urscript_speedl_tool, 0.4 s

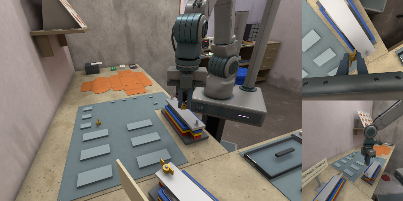R 100 242 419, 0 100 1, 98 0 -22, 16. Base. Camera 371, -2 47 88, 100 4 0

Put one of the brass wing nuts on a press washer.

speedl(in_tool([-0.037, 0.087, 0.025, 0.00, -0.01, -0.44]), a=5)
rq_move(255)
set_base([0.000, 0.000, 0.000])
